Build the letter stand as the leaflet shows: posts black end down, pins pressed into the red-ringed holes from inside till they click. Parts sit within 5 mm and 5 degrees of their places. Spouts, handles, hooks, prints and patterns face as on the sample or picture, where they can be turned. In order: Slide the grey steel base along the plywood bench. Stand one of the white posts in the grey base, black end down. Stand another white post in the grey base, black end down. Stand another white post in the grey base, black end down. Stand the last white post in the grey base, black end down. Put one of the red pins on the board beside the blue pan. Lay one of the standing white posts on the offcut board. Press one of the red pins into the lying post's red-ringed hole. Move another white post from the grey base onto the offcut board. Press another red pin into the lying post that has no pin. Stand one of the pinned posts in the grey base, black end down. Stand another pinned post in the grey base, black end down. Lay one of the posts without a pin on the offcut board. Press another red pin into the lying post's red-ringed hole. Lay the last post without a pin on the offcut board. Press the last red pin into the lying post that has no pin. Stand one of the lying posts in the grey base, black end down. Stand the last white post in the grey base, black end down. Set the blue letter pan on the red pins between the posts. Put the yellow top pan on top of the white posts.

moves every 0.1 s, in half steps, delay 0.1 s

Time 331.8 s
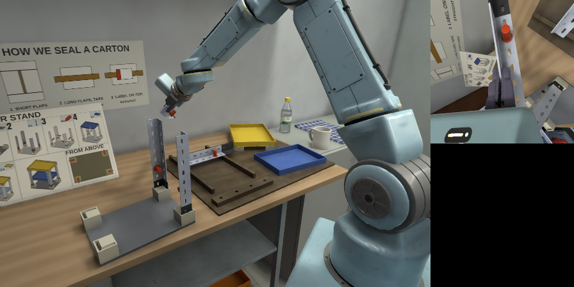C523 R460557461443565550570571487002e544479396

R472470458488478512500e466484446
R466464450484474513500
R470466446481472511500
R469470442479470509500
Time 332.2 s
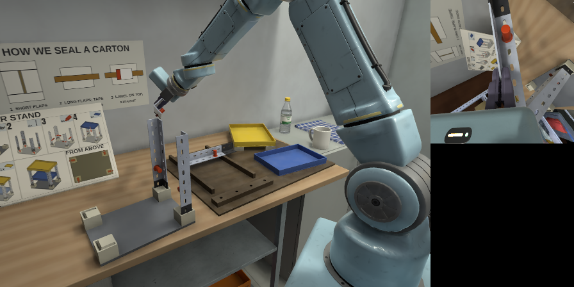C523 R455552452431564534565575491002e539476387

R469472440479470507500
R471474440479472505500
R470474436479470505500
R470476436478470503500
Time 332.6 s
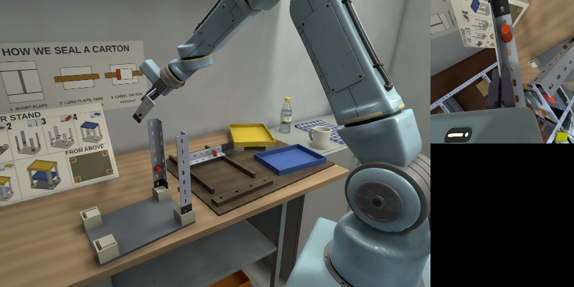C523 R448545437423564503564577492002e539475386

R472478435476470500500
R475482437477472497500
R476484435477472495500
R478486434479472493500
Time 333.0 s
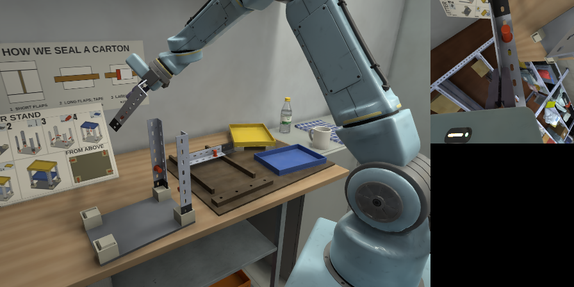C523 R443541425426563478566575493002e537477387

R478488434478472491500
R480490434478470489500
R482492436482472487500
R482494436482472485500
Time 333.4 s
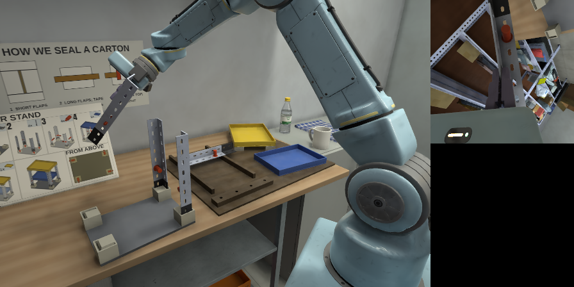C523 R438539410438563453573569496002e532480390

R484498436484472484500
R487504439485472482500
R489506439487472482500
R489508441491472479500
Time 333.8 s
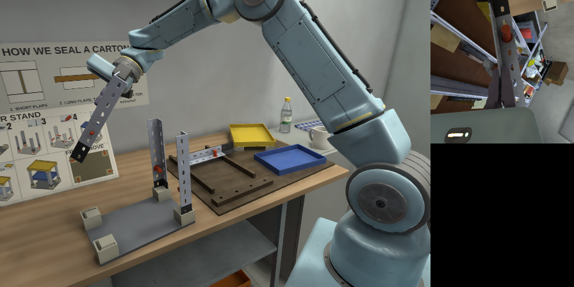C523 R435539397459563434581558505002e524486391

R492512443493472479500
R494516444495472477500
R496520448496472476500
R499526450500472476500
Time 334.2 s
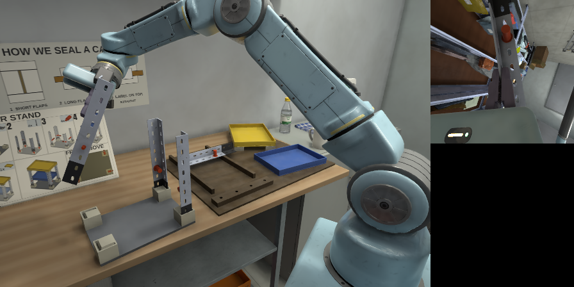C523 R433542384485564425587544521002e514494391

R499530454504472475500
R502536457506474475500
R505542463509476476500
R509546466513476478500
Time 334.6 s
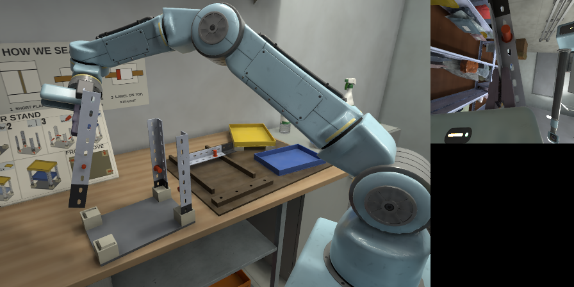C523 R433550373516567428588524542002e501505387

R510552470515476480500
R511556476515478480500e467536481
R510554482514482484500
R506546489511488490500
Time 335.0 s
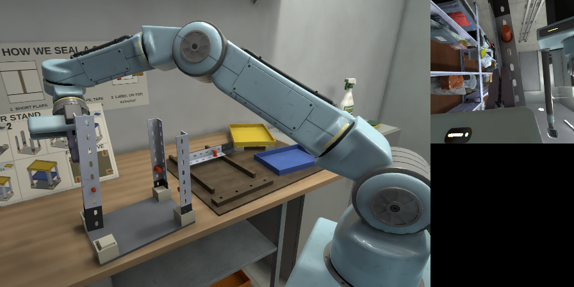C523 R435560368536570439582507556002e495511383

R505532493505494495500
R502518498
R500506502
hold
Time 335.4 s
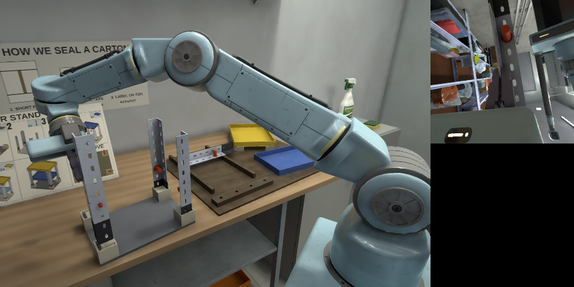C523 R436568366543571444579500561002e492514381

hold
R502502500
R500508500
R500514500
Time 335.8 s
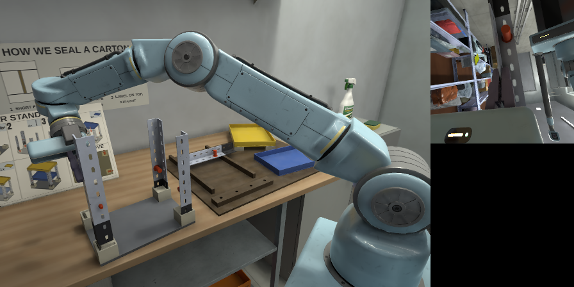C523 R436569366543571444579500561002e492514381

R500518500
R502520500
R500520500
R500514500
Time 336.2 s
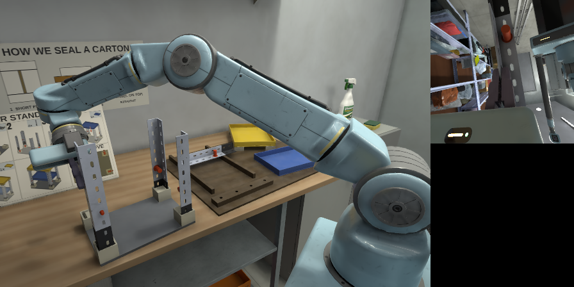C523 R436573366543571444579500561002e491516381

R500508500
hold
hold
hold
R500506500
